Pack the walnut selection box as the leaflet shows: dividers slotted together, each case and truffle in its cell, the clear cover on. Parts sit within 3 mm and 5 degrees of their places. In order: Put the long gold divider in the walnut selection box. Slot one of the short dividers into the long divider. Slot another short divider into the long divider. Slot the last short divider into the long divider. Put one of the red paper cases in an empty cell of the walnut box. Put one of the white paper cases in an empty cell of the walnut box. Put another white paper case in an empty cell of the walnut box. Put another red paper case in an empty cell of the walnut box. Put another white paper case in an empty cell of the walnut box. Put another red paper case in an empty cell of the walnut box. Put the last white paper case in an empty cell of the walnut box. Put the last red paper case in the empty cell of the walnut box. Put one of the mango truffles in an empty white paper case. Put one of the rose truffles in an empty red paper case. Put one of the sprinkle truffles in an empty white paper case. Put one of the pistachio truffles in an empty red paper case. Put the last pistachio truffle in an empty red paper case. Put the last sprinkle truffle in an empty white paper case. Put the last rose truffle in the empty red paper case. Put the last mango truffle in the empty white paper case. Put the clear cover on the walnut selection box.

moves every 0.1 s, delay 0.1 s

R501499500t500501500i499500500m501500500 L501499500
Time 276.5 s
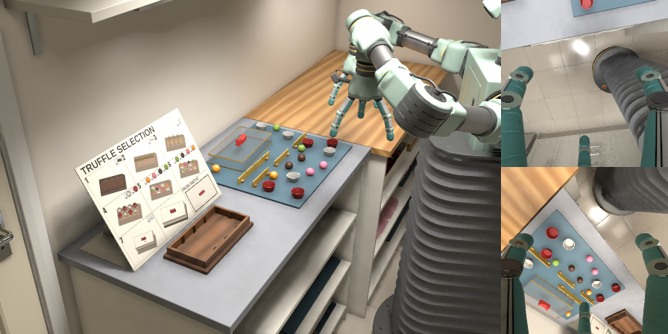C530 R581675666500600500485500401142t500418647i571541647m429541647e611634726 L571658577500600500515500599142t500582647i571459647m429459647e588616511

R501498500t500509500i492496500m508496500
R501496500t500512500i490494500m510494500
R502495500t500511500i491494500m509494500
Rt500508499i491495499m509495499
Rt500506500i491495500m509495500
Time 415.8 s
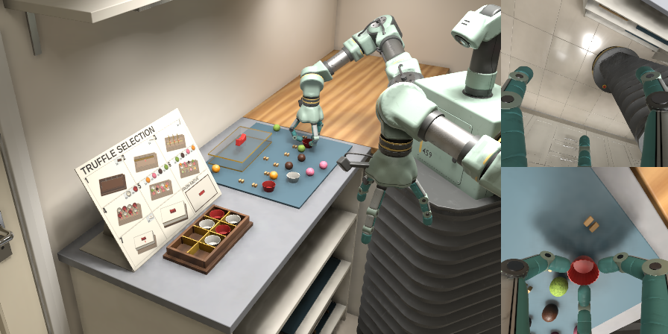C530 R549728692500600500597500476038t500472633i523513633m477513632e608630696 L565658475500600500459500591142t500582647i571459647m429459647e615616429

Rt500501500i495498500m504498500
Rt500500499i498499499m501499499
Rt500502498i496498497m504498498
Ri496498497
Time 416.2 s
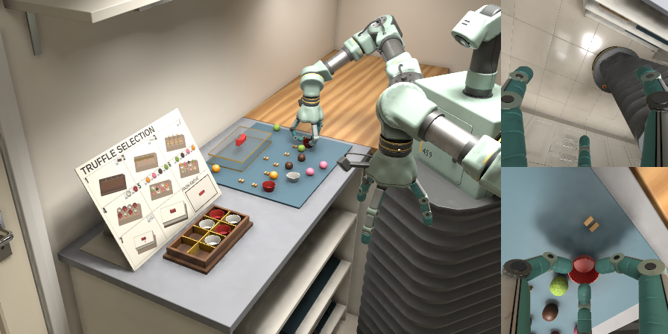C530 R550728692500600500597500476033t500474633i520511633m479512632e608630696 L566658475500600500459500591142t500582647i571459647m429459647e615616429

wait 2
R501494499m503498498
R501487499
R501479499e508494499
R501472500
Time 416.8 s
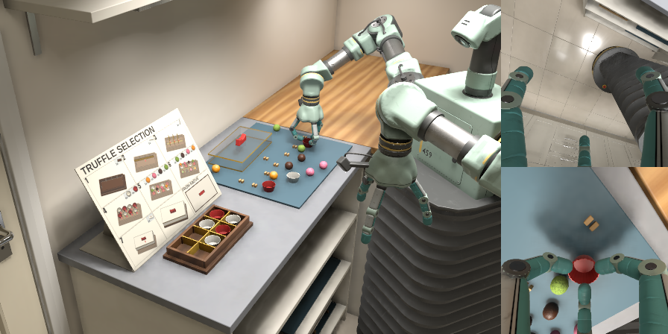C530 R549727692500600500597500476032t500475632i520511632m479512632e608629696 L565658475500600500459500591142t500582647i571459647m429459647e615616429

R502466500
R502465500
R502474499
R501485499
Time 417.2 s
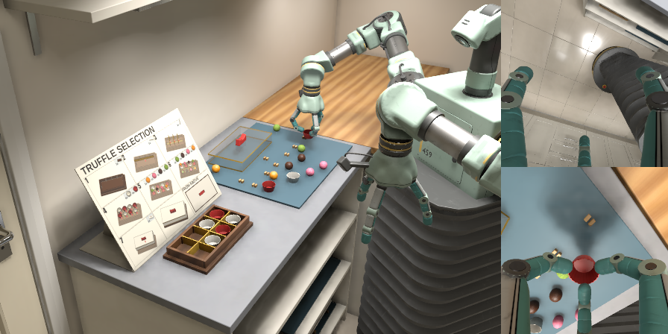C530 R549717692500600500597500476032t500475632i520511632m479512632e612625695 L565658475500600500459500591142t500582647i571459647m429459647e615616429

hold
hold
hold
hold
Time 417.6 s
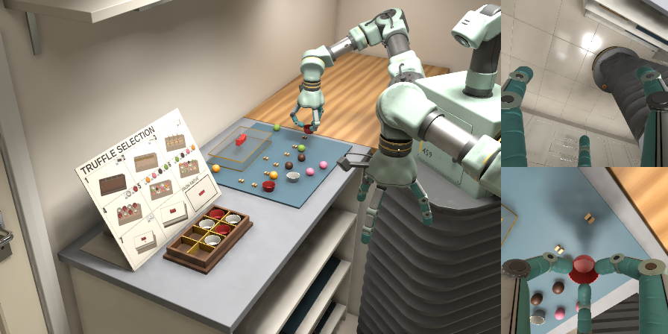C530 R549714692500600500597500476032t500475632i520511632m479512632e612624695 L565658475500600500459500591142t500582647i571459647m429459647e615616429

B504503500
B514510500
B526519499
Ri497498498m503497498 B533524499
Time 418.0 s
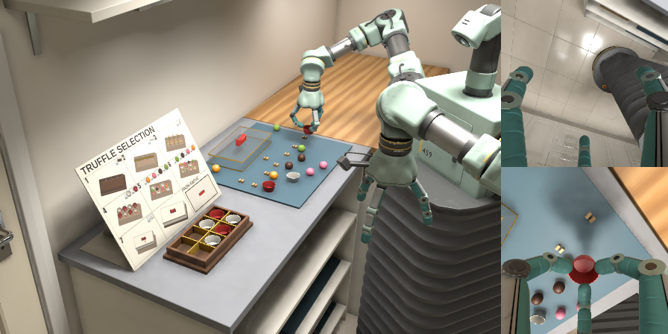C530 R549714690500600500597500476032t500475632i520511632m479512632e611623692 L565657474500600499459500591142t500582647i571459647m429459647e614616426

B532524500
B524518500
B511508500
hold
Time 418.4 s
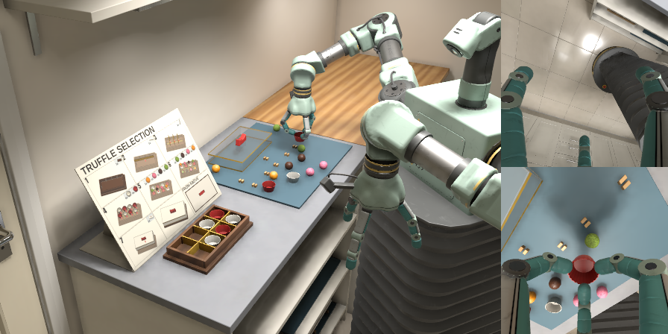C530 R539713673501600501597499476032t500474632i520511632m479512632e603623679 L555659456501600501459499591142t500582647i571459647m429459647e606616413

hold
hold
hold
hold
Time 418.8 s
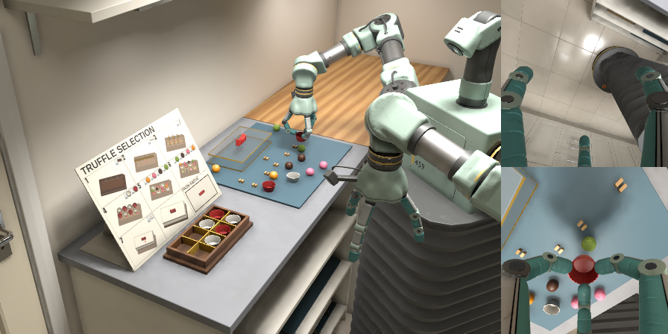C530 R542714677500600499597500476032t500474632i520511632m479512632e604623678 L558657461500600499460500591142t500582647i571459647m429459647e606616413

hold
hold
hold
hold
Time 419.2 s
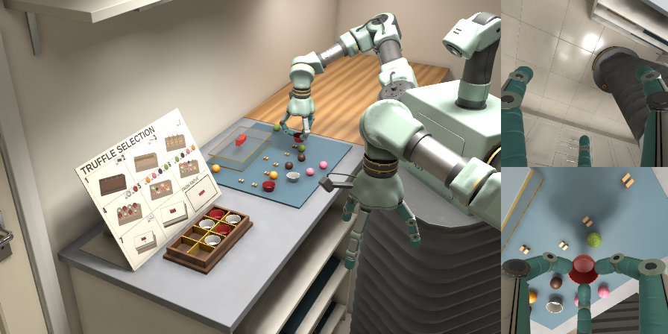C530 R540714674501600500597500476032t500474632i520511632m479512632e603624678 L555658458501600500459500591142t500582647i571459647m429459647e606616412

hold
hold
hold
R493493487500502500500
